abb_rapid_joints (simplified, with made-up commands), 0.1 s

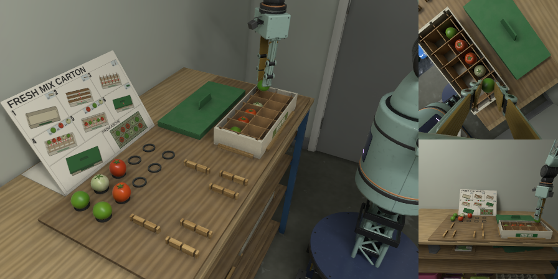R joints -5 22 134 3 23 -43, 546 51 147, 1 2 -100, 71 -71 -1, 37. Torso joints 147. Base. Camera 161 1184 695, 39 -72 -58, -88 -48 1
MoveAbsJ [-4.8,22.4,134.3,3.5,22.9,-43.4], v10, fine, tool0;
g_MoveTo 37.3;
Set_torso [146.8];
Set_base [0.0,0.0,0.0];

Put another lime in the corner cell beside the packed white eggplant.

MoveAbsJ [-4.7,25.0,135.2,-0.1,19.8,-40.2], v200, fine, tool0;
g_MoveTo 32.6;
Set_base [0.0,-0.1,0.0];
